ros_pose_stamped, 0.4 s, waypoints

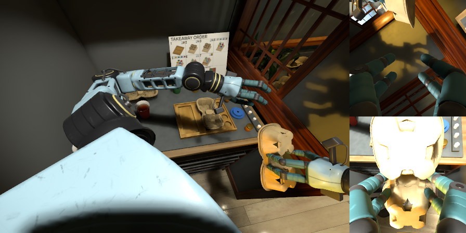R 430 -67 1077, 13 62 -78, 91 -39 -16, 55, tips 18 -35 131, 19 36 131, -19 37 131, -19 -37 131. L 483 105 1184, 62 -75 -22, 32 50 -81, 41, tips 19 29 130, 19 -28 130, -19 -28 130, -19 28 130. Base. Head 51 55. Camera 98 56 1479, 36 45 -82, 78 -63 0
right_pose: {position: {x: 0.4305, y: -0.0671, z: 1.0766}, orientation: {x: -0.802, y: -0.495, z: -0.228, w: 0.243}}
right_gripper: {position: 0.0549}
right_thumb: {thumb_x: 0.0184, thumb_y: -0.0352, thumb_z: 0.1308}
right_index: {index_x: 0.0186, index_y: 0.0359, index_z: 0.1311}
right_middle: {middle_x: -0.0186, middle_y: 0.0366, middle_z: 0.1310}
right_ring: {ring_x: -0.0186, ring_y: -0.0373, ring_z: 0.1312}
left_pose: {position: {x: 0.4833, y: 0.1046, z: 1.1842}, orientation: {x: -0.036, y: 0.781, z: -0.499, w: 0.374}}
left_gripper: {position: 0.0405}
left_thumb: {thumb_x: 0.0186, thumb_y: 0.0288, thumb_z: 0.1299}
left_index: {index_x: 0.0186, index_y: -0.0279, index_z: 0.1302}
left_middle: {middle_x: -0.0186, middle_y: -0.0279, middle_z: 0.1302}
left_ring: {ring_x: -0.0186, ring_y: 0.0277, ring_z: 0.1302}
base: {forward: 0.0000, left: 0.0000, turn_left: 0.000}
head: {pan: 0.891, tilt: 0.961}

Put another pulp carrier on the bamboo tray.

right_pose: {position: {x: 0.4326, y: -0.0689, z: 1.0856}, orientation: {x: -0.592, y: -0.474, z: -0.458, w: 0.463}}
right_gripper: {position: 0.0397}
right_thumb: {thumb_x: 0.0184, thumb_y: -0.0283, thumb_z: 0.1302}
right_index: {index_x: 0.0166, index_y: 0.0242, index_z: 0.1300}
right_middle: {middle_x: -0.0206, middle_y: 0.0246, middle_z: 0.1298}
right_ring: {ring_x: -0.0206, ring_y: -0.0255, ring_z: 0.1301}
left_pose: {position: {x: 0.4486, y: 0.0515, z: 1.1374}, orientation: {x: -0.014, y: 0.803, z: -0.584, w: 0.119}}
left_gripper: {position: 0.0561}
left_thumb: {thumb_x: 0.0186, thumb_y: 0.0359, thumb_z: 0.1309}
left_index: {index_x: 0.0186, index_y: -0.0358, index_z: 0.1311}
left_middle: {middle_x: -0.0186, middle_y: -0.0358, middle_z: 0.1311}
left_ring: {ring_x: -0.0186, ring_y: 0.0356, ring_z: 0.1311}
base: {forward: -0.0001, left: -0.0002, turn_left: 0.000}
head: {pan: 0.886, tilt: 0.960}
